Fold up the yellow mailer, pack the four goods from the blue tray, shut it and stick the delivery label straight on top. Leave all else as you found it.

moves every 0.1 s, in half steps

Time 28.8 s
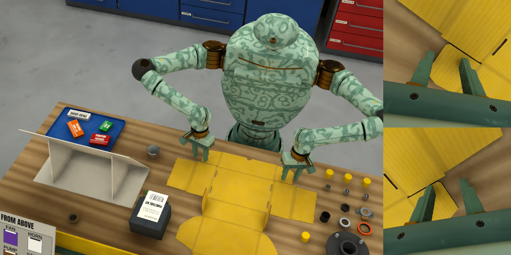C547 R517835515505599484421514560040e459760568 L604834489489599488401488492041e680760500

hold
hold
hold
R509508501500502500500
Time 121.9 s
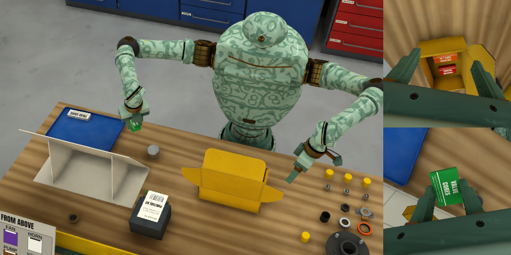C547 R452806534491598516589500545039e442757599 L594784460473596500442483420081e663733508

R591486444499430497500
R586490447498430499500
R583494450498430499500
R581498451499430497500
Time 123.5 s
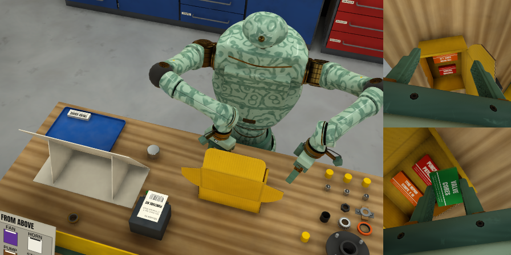C547 R531805488489599487421499561039e479744542 L594784460473596500442483420081e663733508

R620500441498448499500
R616508443498450499500
R590542452498460499500
R560578466497472498500
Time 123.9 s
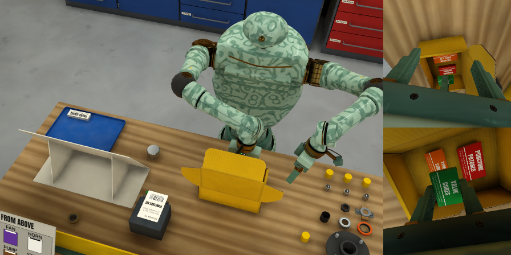C547 R552811477493599485405499533039e499747532 L594784460473596500442483420081e663733508

R531598480497486498500
R510596490
R502578497
R500554500
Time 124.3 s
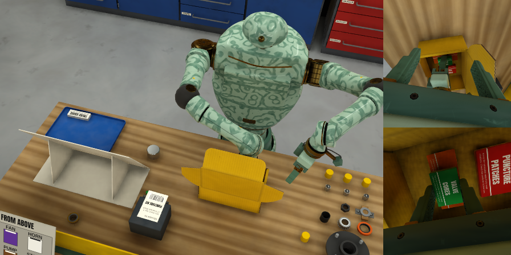C547 R555829475495598483404500529039e503759529 L594784460473596500442483420081e663733508

R499528502
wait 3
R500500500
hold
hold
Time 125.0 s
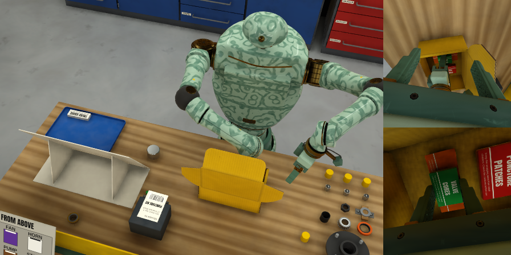C547 R555831475495598483404500529039e503761529 L594784460473596500442483420081e663733508

hold
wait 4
R500498500500500500514
hold
hold
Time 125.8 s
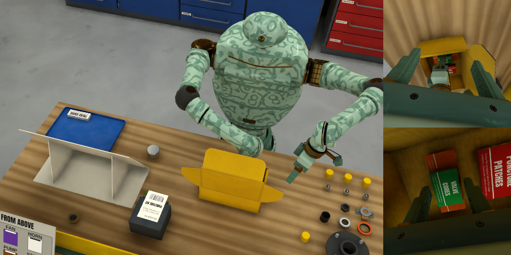C547 R555831474495598483404500529053e503761529 L594784460473596500442483420081e663733508

R501500503
R501492503
R499468504
R500436507
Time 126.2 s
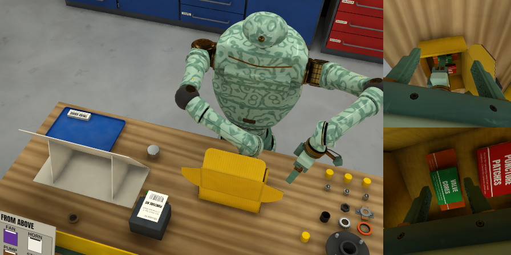C547 R555828475495598483404500529053e502759529 L594784460473596500442483420081e663733508

R500404510
R490390518500504500504
R453414533500518500500
R413446550502530501504
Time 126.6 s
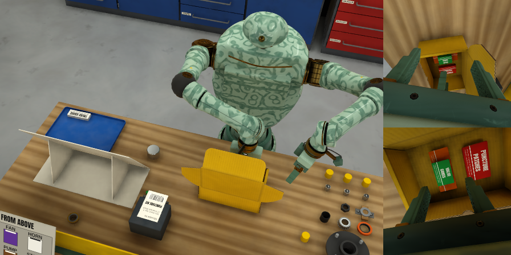C547 R551808479494598483406500534057e497746533 L594784460472596500442483420081e663733508

R389474557503538499500
R383492558501542498504
R379500561500542500500e401502561
R381502562502542501503
